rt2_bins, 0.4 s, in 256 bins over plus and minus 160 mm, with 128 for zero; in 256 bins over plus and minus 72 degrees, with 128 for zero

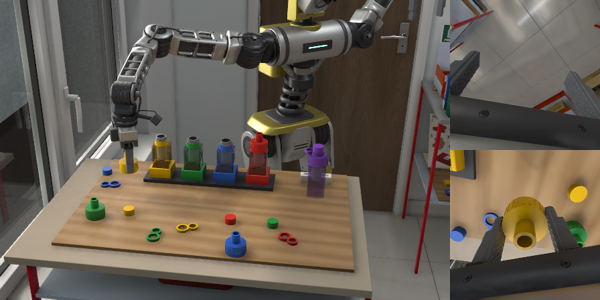R 185 -692 117, 0 -1 -100, 97 -23 0, 50. L 277 293 455, 0 0 -100, 0 100 0, 110. Base. Camera 1627 -1169 847, -80 43 -42, 48 88 0

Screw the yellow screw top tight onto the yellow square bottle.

0 100 180 173 128 127 184 153 128 128 128 128 128 128 0 128 128 128
